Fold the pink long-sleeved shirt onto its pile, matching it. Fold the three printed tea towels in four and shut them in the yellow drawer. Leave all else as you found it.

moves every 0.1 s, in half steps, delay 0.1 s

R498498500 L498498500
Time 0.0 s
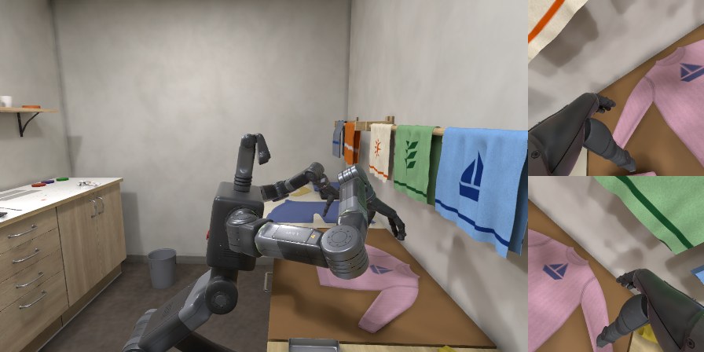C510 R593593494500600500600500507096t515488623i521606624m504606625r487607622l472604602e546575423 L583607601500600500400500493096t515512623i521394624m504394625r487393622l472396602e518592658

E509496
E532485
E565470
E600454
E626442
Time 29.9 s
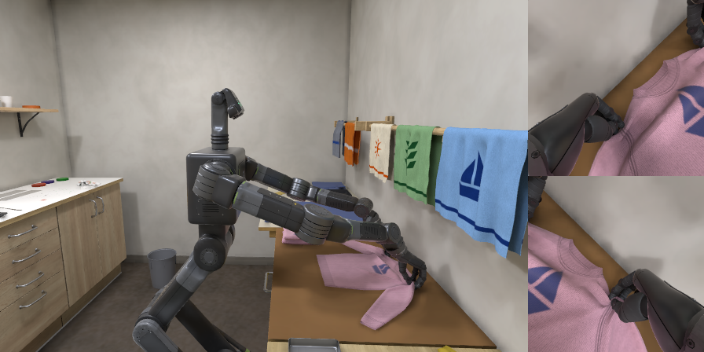C510 R627643509500600500599500511000t515549620i524557625m504558626r487552622l472554609e535574471 L631643570500600500403500523000t515441618i523450625m505454625r488453622l473451609e539580614

L498486498t500522506i498492500m499491501r500489500l500490500
L498488500t500518506i498496500m499494500r500495500l500495500
L498488500t500523506i499492500m500488501r500492500l500493500
Lt501520508i499495502m500493502r500499500l500498500
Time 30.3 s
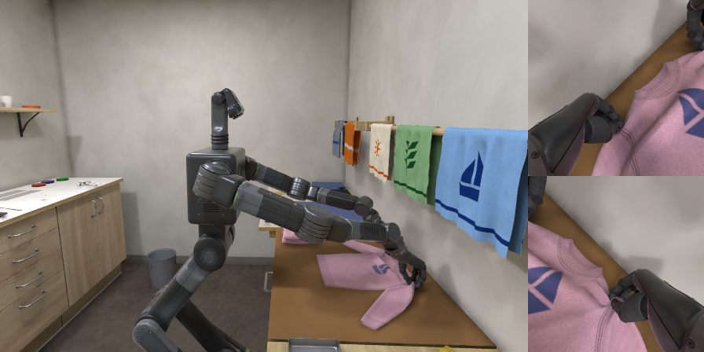C510 R627643509500600500599500511000t515549620i524557625m504558626r487552622l472554609e535574471 L631641570500600500403500523000t514442617i522450624m504452624r488445622l473443609e540580614

L498492498500500498500t501526508i500489502m500489502r500494500l500493500
L496494500t501523508i500492502m500492503r500499500l500498500
L494496500t501528508i499487502m500489502r500493500l500494500
L492496501t501523508i500492502m500491503r500500499l500501500
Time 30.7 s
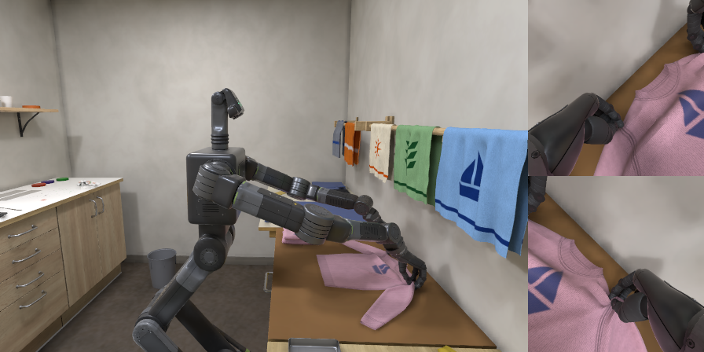C510 R627643509500600500599500511000t515549621i524557625m504558626r487552622l472554609e535574471 L631640570500600500403500523000t514442616i522450623m504450622r487440622l472438609e539580615

L490496501t501529509i500486503m500486504r500495500l500495500
L488496501t500525508i501490504m500490504r500501500l500501500
L488498501t499531508i502484505m499488504r500495500l500495500
L488498499t499526507i502488505m499490504r500501500l500501500
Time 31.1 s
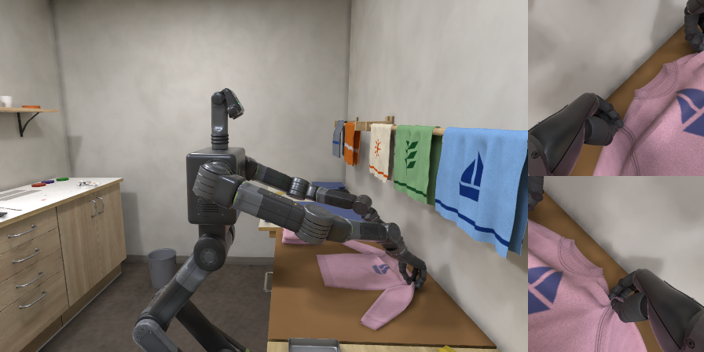C510 R627643509500600500599500511000t515549621i524557625m504558626r487552622l472554609e535574471 L630639570500600500403501523000t514443615i522450622m504448622r487437622l472435609e539580617

L490498499t499531507i501482505m499488503r500496500l500495500
L490498501t499529505i500483502m500486502r500491500l500491500
Lt500520502i499484500m501484501r500486500l500487500
Lt501515501i499487499m501484500r500488500l500488500
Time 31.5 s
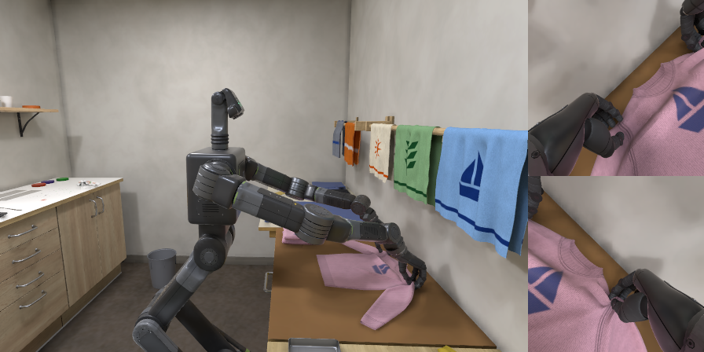C510 R627643509500600500599500511000t515549621i524557625m504558626r487552622l472554609e535574471 L628639570500600500403501523023t513472622i523433627m503436625r487433622l472430609e538581618

Lt501509501r500492500l500492500
hold
hold
Lt501499501i499500499
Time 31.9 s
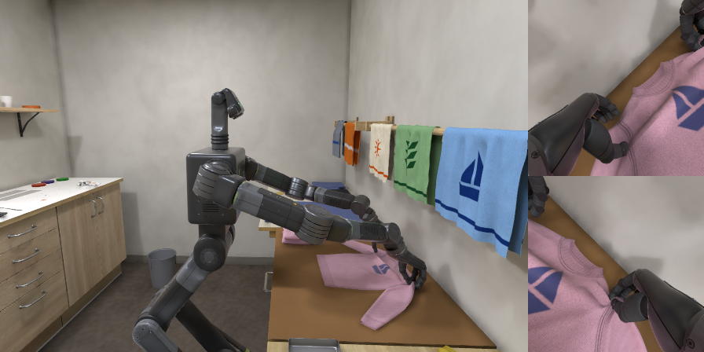C510 R627643509500600500599500511000t515549621i524557625m504558626r487552622l472554609e535574471 L628639570500600500403500523052t514487623i522420626m504420625r487420622l472418610e538581619

L498498498t501498501i499501499m500501500r500501500l500501500
L498500498
L496504498t500498500i500502500r500502500l500502500
L494506500t501490500i500505500m500502500
L494508500t500499500i500501500m500500501r500503500l500503500
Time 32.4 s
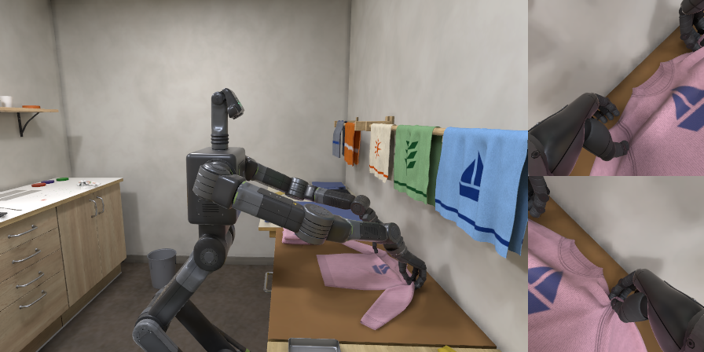C510 R627643509500600500599500511000t515549621i524557625m504558626r487552622l472554609e535574471 L628640570500600500403500523049t515485624i521421625m504421625r487421622l472419610e538581619

L494508500t501490499i500505499m500503500r500506500l500506500
L494508498t500501500i500502500m500502500r500502500l500501500
L494506498t500497500r500504500l500504500
L496506498502502500500t500489498i499507499m500504499r500504500l500504500
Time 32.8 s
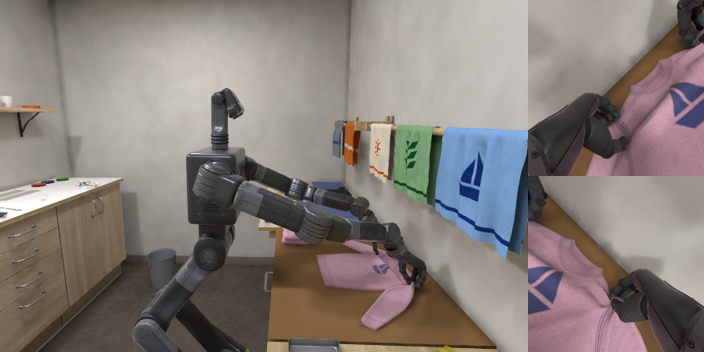C510 R627643509500600500599500511000t515549621i524557625m504558626r487552622l472554609e535574471 L627642570500600500403500523038t516478624i521426625m504423625r487426622l472424610e537582619

L496506500t501479495i499511498m500506499
L496504500t501484496r500504500l500504500
Lt500495499i500504500m500504500r500504500l500504500
Lt500504502r500505500l500505500
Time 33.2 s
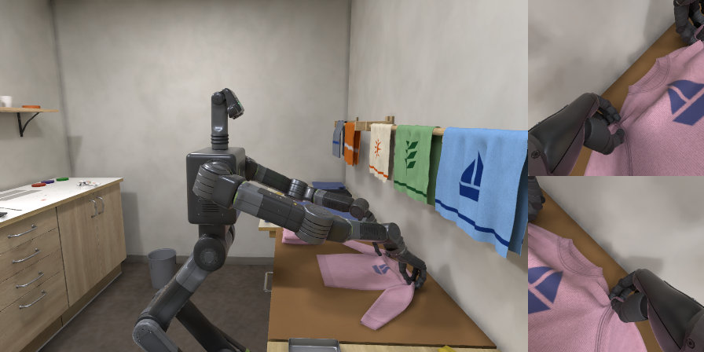C510 R627643509500600500599500511000t515549621i524557625m504558626r487552622l472554609e535574471 L626643570500600500403500524015t516462621i520435624m504429624r487430622l472428610e537582618

Lt499506503i500499501r500504500
Lt499506502m500501500r500503500l501503500
Lr500503500l501503500
Lt500504501
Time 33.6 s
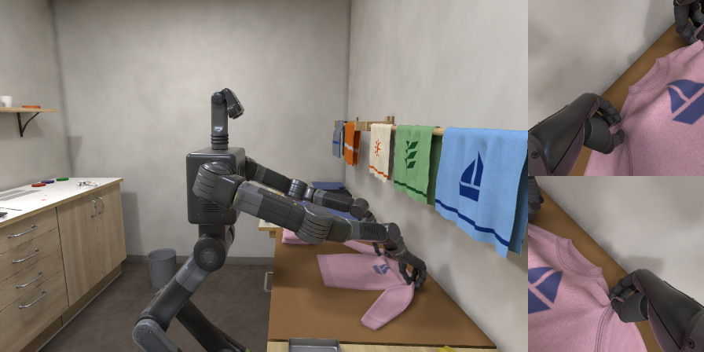C510 R627643509500600500599500511000t515549621i524557625m504558626r487552622l472554609e535574471 L626643570501600500403500524018t516467623i520436624m504431624r487435622l472433610e537582619

hold
Lt500504501i501498501m500500501r500499500l500499500
Lt500506501i501496501m500499501r500496500l499496500
Lt499508501i500494501m500498501r500492500l500492500
Lt499508501i500494501m500497500r500492500l500492500
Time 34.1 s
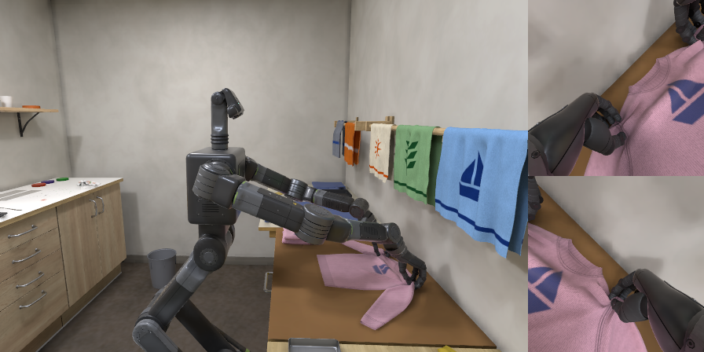C510 R627643509500600500599500511000t515549621i524557625m504558626r487552622l472554609e535574471 L626643570500600500403500524023t516471624i521434625m504431625r487434622l472432610e537582619

Lt499507501i500494501
Lt500506501i500495500
Lt500505500
Lt500502500i500499500r500501500l500499500
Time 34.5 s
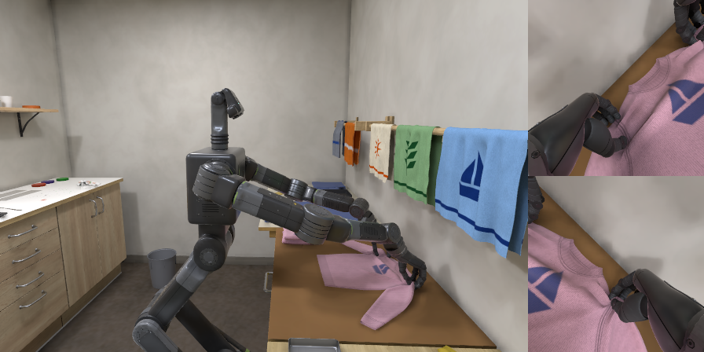C510 R627643509500600500599500511000t515549621i524557625m504558626r487552622l472554609e535574471 L626643570500600500403500524034t515477624i521428625m504428625r487428622l473426610e537582619

Lt500496500i500502500m500501500r500506500l500505500
Lt501490499i500505500m500502500l500506500
Lt501485497i500508499m500503499
Lt501486497i500507499m500504499r500502500
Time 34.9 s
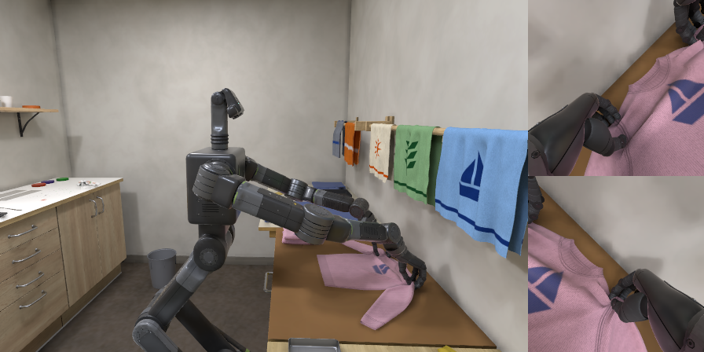C510 R627643509500600500599500511000t515549621i524557625m504558626r487552622l472554609e535574471 L626643570500600500403500524027t515472624i521431625m504429625r487433622l472430610e537582619

Lt501490497i500506498m500504499r500502500l500502500
Li500504499m500503500r500503500l500503500
Li500503500m500503500
Lt500498500r500502500
